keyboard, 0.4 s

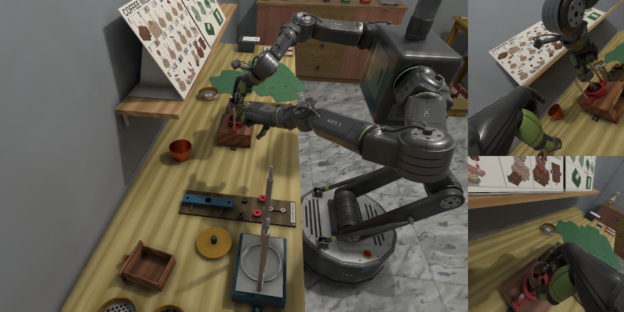R 10 577 990, -30 95 -8, -27 0 96, 32, tips 15 14 124, 15 78 125, 7 45 62, -10 43 56, -22 41 51. L 49 542 764, -39 87 30, 70 49 -51, 54, tips 15 0 125, 15 -94 125, 6 -44 74, -10 -40 66, -22 -39 60. Base. Camera 760, 0 66 75, 100 0 0

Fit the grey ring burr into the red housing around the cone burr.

R> d1 f42 x15
